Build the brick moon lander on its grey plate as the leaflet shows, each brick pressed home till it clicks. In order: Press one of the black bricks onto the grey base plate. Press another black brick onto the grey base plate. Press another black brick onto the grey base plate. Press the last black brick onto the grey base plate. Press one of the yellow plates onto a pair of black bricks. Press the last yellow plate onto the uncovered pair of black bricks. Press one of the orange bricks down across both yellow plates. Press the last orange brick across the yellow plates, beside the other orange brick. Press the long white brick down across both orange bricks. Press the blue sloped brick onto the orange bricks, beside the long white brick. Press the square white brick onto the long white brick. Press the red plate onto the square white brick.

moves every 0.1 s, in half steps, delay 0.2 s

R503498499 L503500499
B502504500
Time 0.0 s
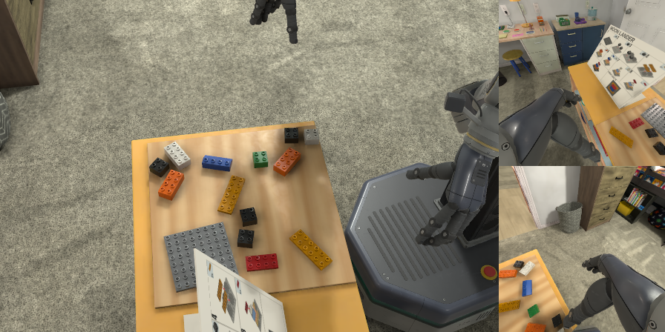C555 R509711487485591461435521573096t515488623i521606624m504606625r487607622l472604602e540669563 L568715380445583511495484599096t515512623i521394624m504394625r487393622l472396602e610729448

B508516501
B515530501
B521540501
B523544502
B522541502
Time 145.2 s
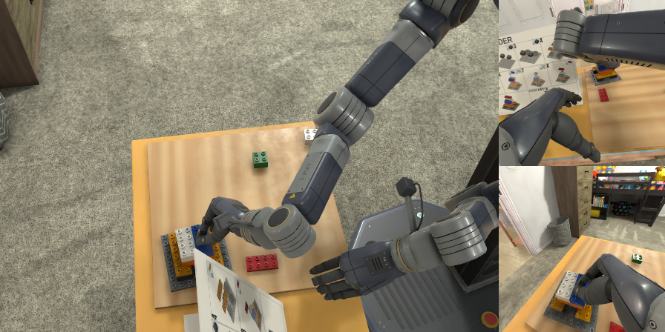C555 R474754387443581485476500597000t518542624i517551626m506543570r490541562l479540556e542723436 L540747370483591539592500539096t515512623i521394624m504394625r487393622l472396602e608753401

Rl500500501
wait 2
R500516504t499503499i501495498
R500494504t500499500i500501500
R499476502t500499500i500502501l500500499e489484500
R503464503t499500500i499504501m500500501r500500501l500500501
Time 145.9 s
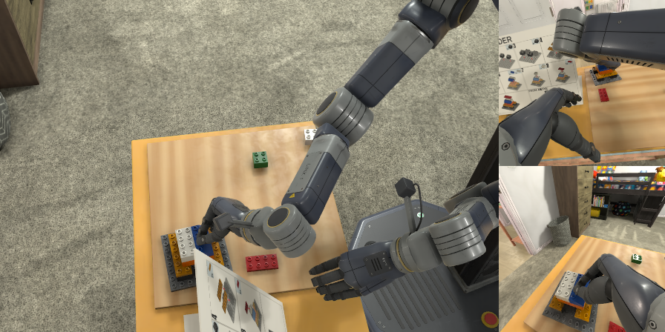C555 R474753387445582486476500597000t517539625i517551625m506543571r490541563l479540557e542723436 L539748369484591539592500539096t515512623i521394624m504394625r487393622l472396602e607754402

R516468519500492500500t499492500i498513501m500500502r500500502
R530484538503482499500t498483500i499515499m500500503
R538498556505474498500t498477500i499522500r500500502l500500501
R545504565506468496500t499484499i500517499
R550506569506466496500
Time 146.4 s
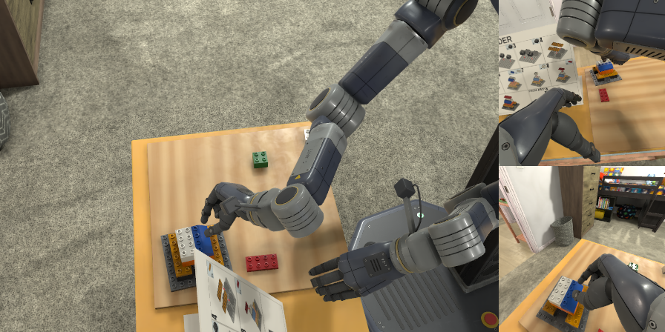C555 R479748394448583481464499593017t516524625i515568626m506543574r490541565l478540558e540731447 L539747370484591539592500539096t515512623i521394624m504394625r487393622l472396602e608753401

R552504570506466496500t500497500l500499501
R552506568506466496500e532552588
R551506568506466496500e541546585
R551506568506466496500e556544581
R551506568506466496500l501500500
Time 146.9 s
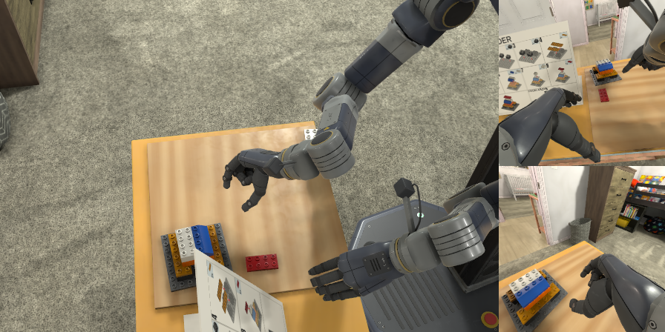C555 R493751413460587471435496576031t515515625i515578625m506543574r490541566l478539559e549747472 L539747370484591539592500539096t515512623i521394624m504394625r487393622l472396602e608754402

R551508568506466496500
R549506567506466496500
R549506565506466496500
R548506564506466496500
R548506564506466496500
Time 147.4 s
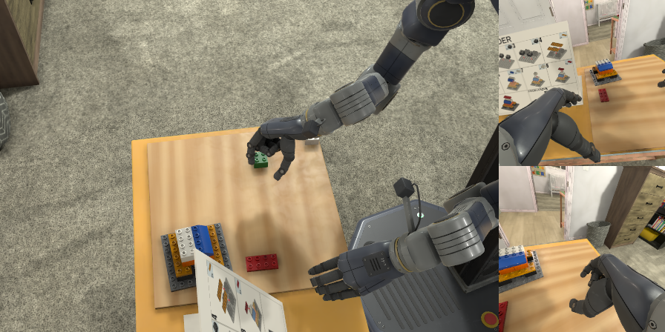C555 R507753431475590464414496551031t515515625i515578625m506543574r490541566l479539559e578758486 L539747370484591539592500539096t515512623i521394624m504394625r487393622l472396602e608753401

R549506567505466498500e656486428
R551508568507466499500e618474435
R552510568508464497500e581474448
R550510569507464494500e546478456
R549510567507466494500e519486462
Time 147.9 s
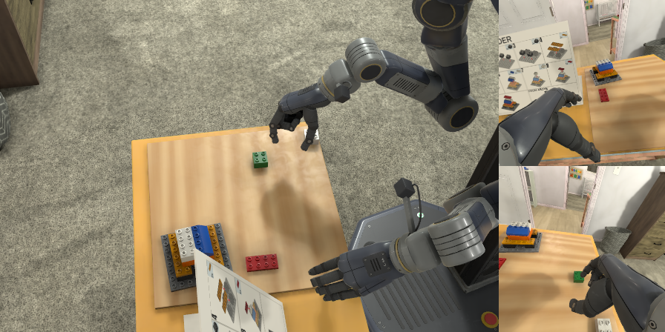C555 R523755451492592462401498517031t515515625i515578625m506543574r490541566l479539559e615755470 L539747370484591539592500539096t515512623i521394624m504394625r487393622l472396602e607754402

R544516558505470498500e511490466
R537526547505474498500e507492471
R525534529505482498500e511490478
R511534511
R504522501
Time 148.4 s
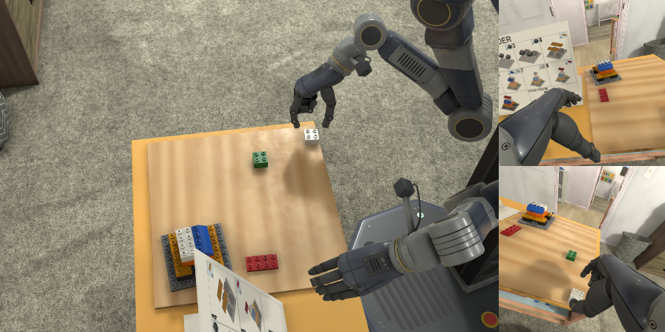C555 R532760464502594466400500495031t515515625i515579625m506543574r490541566l479539559e619751461 L539747370484591539592500539096t515512623i521394624m504394625r487393622l472396602e608753401

R502506501500500500500
hold
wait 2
Li498500500m500512501r500507501l500501500
Li496500500m500543488r500533498l502518507
Li495500500m501558464r502561474l505549500
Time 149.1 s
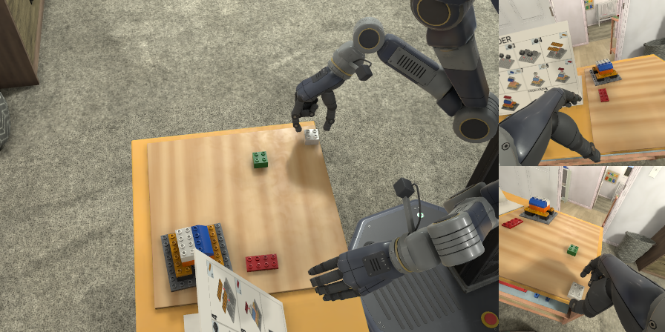C555 R532763464502594466400500494031t515515625i515578625m506543574r490541566l479539559e621750460 L539747370484591539592500539096t515512623i521394624m504394625r487393622l472396602e608753401

Lm502542455r502553453l507562474
Li498500500m502518467r504528453l505542452
Lr502506474l503514463
Lm500502493r500501492l500498483
Lm500500496r500500495l500499494
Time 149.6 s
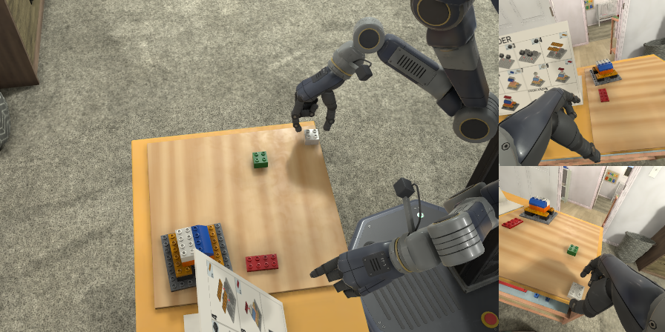C555 R532763464502594466400500494031t515515625i515579625m506543574r490541566l479539559e621750460 L539747370484591539592500539072t515512623i516395624m506456580r490460574l479463570e608753401

L497498501500498500500t500493501i500507501m500500497
L490498504500492500500t500493502i500508502
L479498509501484503500t500483503i500517503m500500498r500500498l501500498
L467498513501476503500t500495500i500505500m500499500r500500499l501500500
L457500515501470503500m500500501
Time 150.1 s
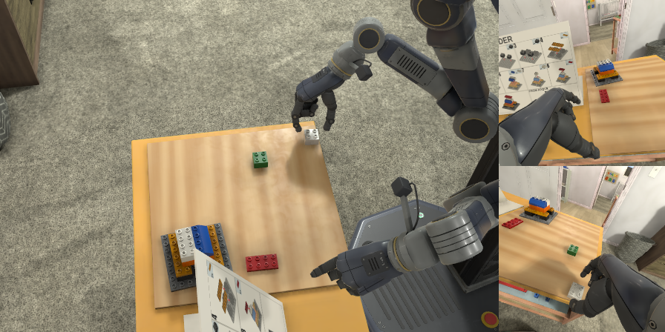C555 R532763464502594466400500494031t515515625i515579625m506543574r490541566l479539559e621750460 L536747371480590538589500545058t515503625i515405626m506457574r490460566l479461559e608753403

L450498517500466504500t500503499i500496499m500500501l500500501
L448496518500464504500t500488501i500513501m500500498r500499499l500499499
L448496518503462503500t500499500i500499500m500500499r500499500l500499500
L448498518503462503500t500502499i500496499r500500501
L447498520500464504500m500500501l500500501
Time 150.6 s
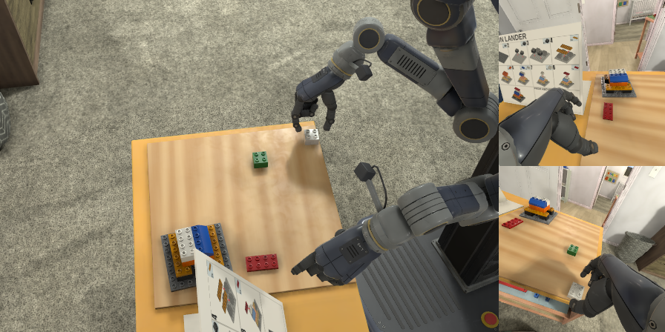C555 R532763464502594466400500494031t515515625i515579625m506543574r490541566l479539559e621750460 L522747375467589531570502571045t515495625i515413626m506456573r490460565l479460559e609751410

L448498518500464504500e481472542
L448498518501462503500e475468542
L448498518501462503500e471468534
L446498517500462504500e468466530
L446498517502462505500
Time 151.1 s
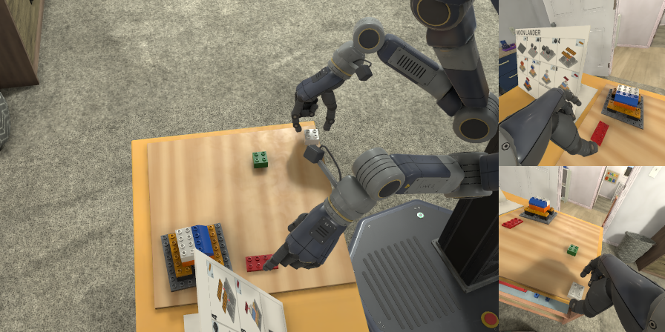C555 R532763464502594466400500494031t515515625i515579625m506543574r490541566l479539559e621750460 L508746379456588520545502589055t515500624i515405625m506456574r490460566l479460560e602743420

L448496518502462505500
L448496518500462504500
L448498518501462503500
L446498517503462503500
L446498517502464505500
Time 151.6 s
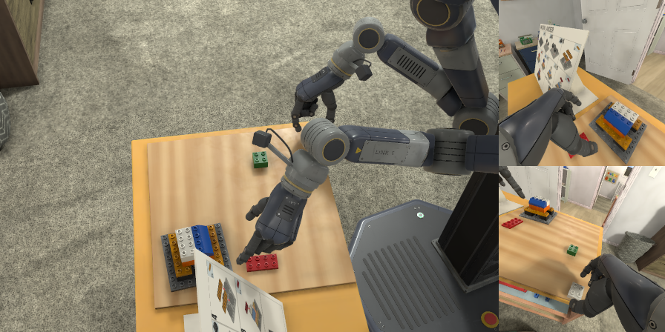C555 R532763464502594466400500494031t515515625i515579625m506543574r490541566l479539559e621750460 L490746384449586502507502600055t515500624i515405625m506456574r490460566l479460560e590732425

L448502516500466504500
L455512516501468503500
L467522513501476503500
L485532505501488503500
L497528501
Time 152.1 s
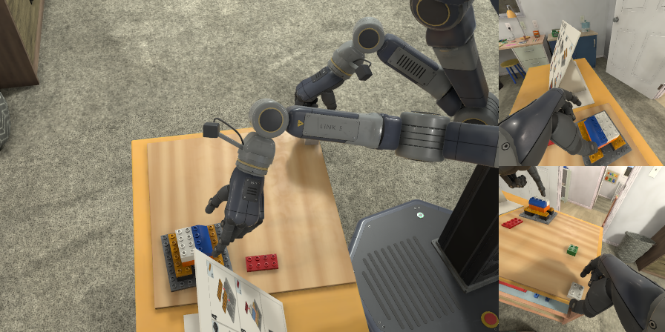C555 R532763464502594466400500494031t515515625i515578625m506543574r490541566l479539559e621750460 L477747388447584488478501598055t515500624i515405625m506456574r490460566l479460560e575718421

L502514501
hold
hold
L503508503
L502518505
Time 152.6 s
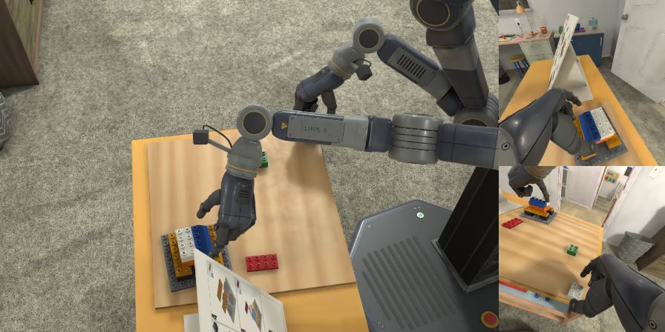C555 R532763464502594466400500494031t515515625i515579625m506543574r490541566l479539559e621750460 L476752388447584486475500597055t515500624i515405625m506456574r490460566l479460560e574719420

L500524504500502500500
L502524501t500496500i500505500
L503516499t500492501i500508501r500500499l500500499
L503510499t500497500i500503500l500501500
hold
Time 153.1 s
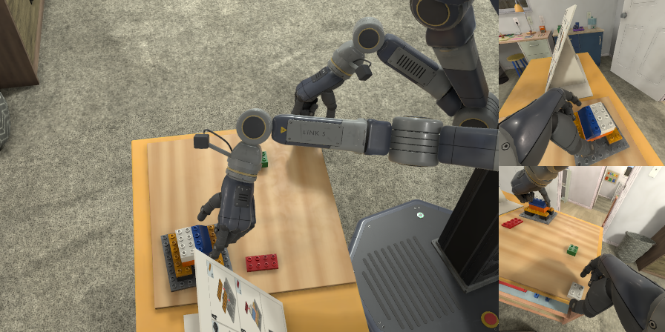C555 R532763464502594466400500494031t515515625i515579625m506543574r490541566l479539559e621750460 L476758389447584487476500597051t515498624i515408625m506456574r490460566l479460560e574721419

hold
Lt500496500i500505500
Lt500495500i500506500r500500501
Lt500495500i500506500
Lt500495500i500506500
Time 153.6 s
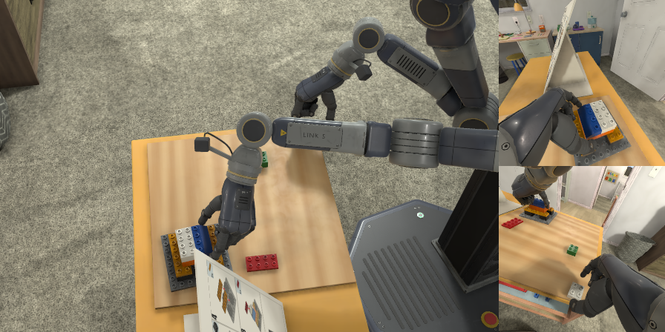C555 R532763464502594466400500494031t515515625i515579625m506543574r490541566l479539559e621750460 L476759389447584487476500597045t515494624i515413625m506456574r490460566l478461560e575721418

Lt499500500i500501500
Lt500490500i500511500m500500499r500499498l501499499
Lt501478498i501522498m500500497r500500497l501500497
Lt502470495i503529495r500500497l501500497
L503500499t502470495m500500497r500500497l501500497
L503508499t502469495i503530494m500500497r500500497l501500497
L503518499m500500497r500500497
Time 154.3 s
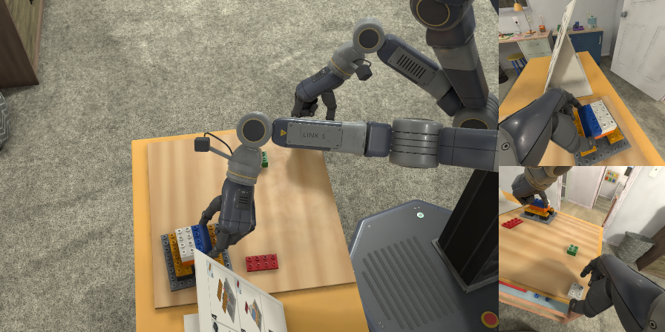C555 R532763464502594466400500494031t515515625i515579625m506543574r490541566l479539559e621750460 L476759389447584487476500597038t515490624i515418626m506456571r490460563l479461557e575721418

L503528499m500500497r500500497l500500498
L503538499
L501536498m500500497r499499497l500499498
hold
Lm500500497
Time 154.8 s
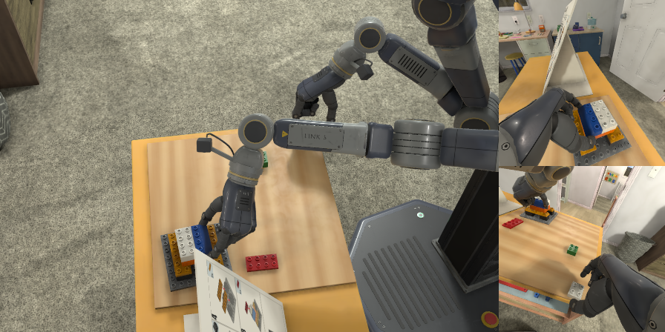C555 R533763464502594466400500494031t515515625i515579625m506543574r490541566l479539559e621750460 L476760389446583487476500597038t517490625i516418626m506456567r491460559l479461554e575722417

Lm500499498r500499499l500499499
Lt500477497i502523497
L503514499t499492500i500508500m500500501
L502504501t500501500i500499500r500501501l500501501
L500496500t499502500i499498500
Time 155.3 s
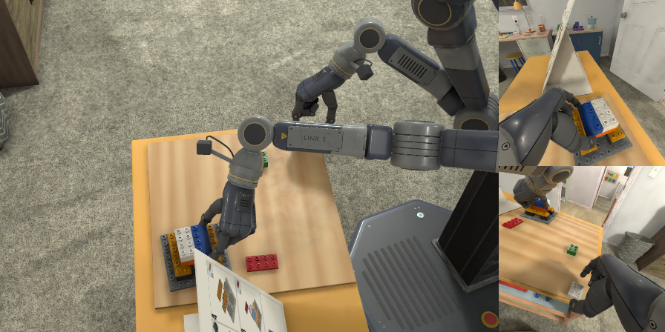C555 R532763464502594466400500494031t515515625i515579625m506543574r490541566l479539559e621750460 L476761389446583487476500597039t518490625i516418626m506455564r490459557l479459552e575722418

L501486498t500503500i500497500e497488507
L503472499t500504500i500497500
L506458500t497496500i499504500m500501510r500500508l501501507
L512452496500506500500i499504500
L520456493501512498500i500504500m500500507
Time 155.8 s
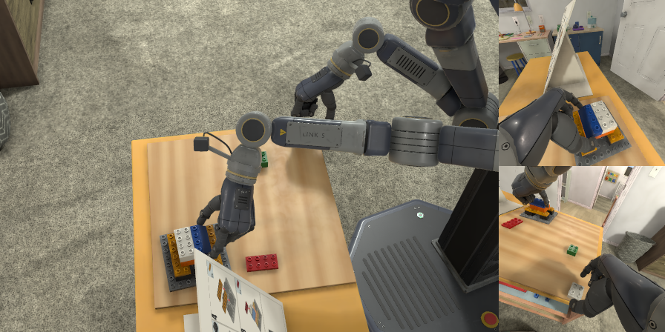C555 R532763464502594466400500494031t515515625i515579625m506543574r490541566l479539559e621750460 L476754389447584487477500597041t516492625i515416626m506457570r490460563l479461556e575720420

L535472488499522497500t499496500i500504500
L550486483499530497500t500497500i500504500
L558492480499534497500t500497500
L558494480499534497500t501500500
L556496479497534497500t501490499i501511498m500500498r500500499l500500499e554540504
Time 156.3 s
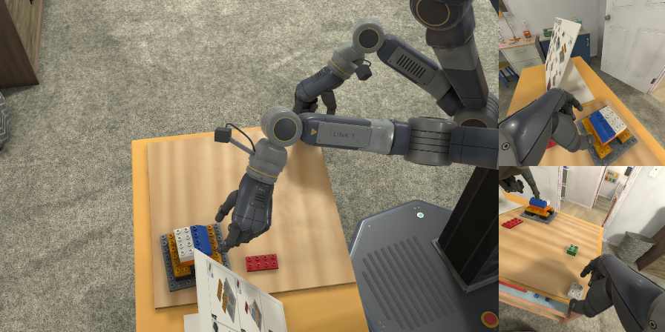C555 R532763464502594466400500494031t515515625i515579625m506543574r490541566l479539559e621750460 L486749386448585499499501600033t515487625i515421626m506457574r490460566l479461559e587730425

L554498478497534497500t500498500i500501500m500499500r500500501l500499500
L555498481499536497500i500497500m500500501r500500501l500500501
L555498481499536497500m500500501l500500501
L555496481497534497500
L555496481497534497500
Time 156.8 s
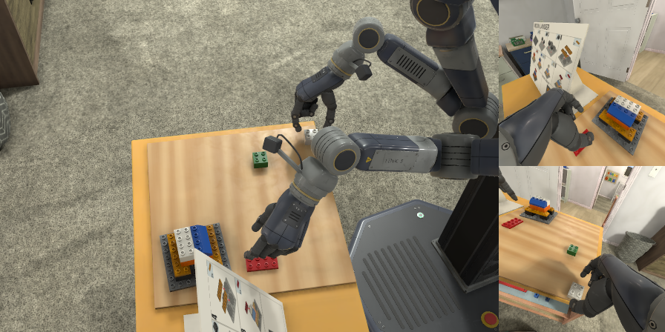C555 R532763464502594466400500494031t515515625i515579625m506543574r490541566l479539559e621750460 L501748382452587514532502595030t515484625i515422625m506456574r490460567l479461560e601741423

L555498481500536496500
L555498481500536496500
L554498483499536497500
L554498483499536497500
L552496482497536497500
